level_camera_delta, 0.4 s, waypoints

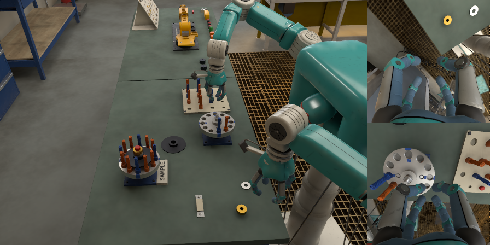R 114 722 1083, 0 100 1, 62 -1 78, 21, tips 0 -17 123, 17 0 123, 0 17 123, -17 0 123. L 207 632 519, -1 100 0, -19 0 98, 45, tips 0 29 123, 29 0 123, 0 -29 123, -29 0 123. Base. Camera 890, -1 62 78, 100 2 0

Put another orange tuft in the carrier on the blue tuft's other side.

R455559622500506500501t500499500i500500500m500500500r500500500 L500500500500500500501t500501500i500500501m500500501r500500501
